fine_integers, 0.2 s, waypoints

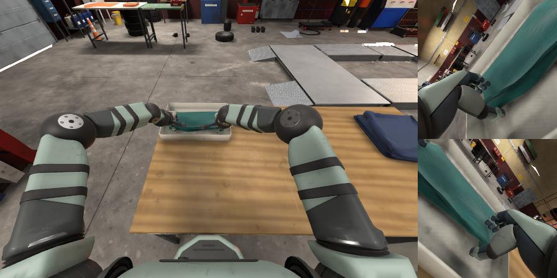R 678 -47 834, 16 1 -99, 99 -1 16, 57, tips 13 4 104, 17 74 105, 3 74 105, -10 74 102. L 690 179 835, 16 0 -99, -99 0 -16, 57, tips 13 -5 105, 18 -74 106, 4 -74 105, -11 -74 102. Base. Head 0 50. Camera 133 1 1378, 64 0 -77, 0 -100 0
67760,-4669,83381,21451,21355,1825,5690,1253,449,10435,1741,7440,10476,317,7358,10518,-1010,7380,10242,68999,17924,83490,-21380,21337,-1770,5655,1256,-459,10480,1798,-7355,10579,357,-7393,10514,-1085,-7367,10237,0,0,0,-23,8711

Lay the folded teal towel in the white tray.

67464,-4638,83419,21601,21499,1534,5671,1261,459,10438,1750,7451,10481,340,7327,10532,-1049,7324,10219,68700,17968,83485,-21522,21482,-1500,5700,1262,-468,10484,1789,-7399,10563,351,-7365,10522,-1059,-7367,10242,0,1,0,-44,8690
